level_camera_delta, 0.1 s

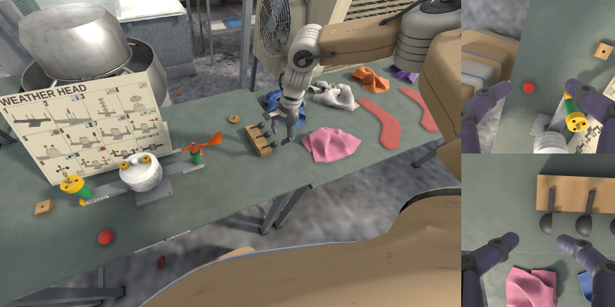R 175 500 441, 0 100 -1, -37 1 93, 40, tips 0 -29 146, 0 28 147. L -492 343 59, 0 100 0, -67 0 74, 56, tips 0 37 146, 0 -36 146. Base. Camera 595, 0 81 59, 100 0 0

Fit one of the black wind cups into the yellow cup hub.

R500513502500500500501t500500500i500500500 L500500500500500500501t500501500i500500500 B500500500
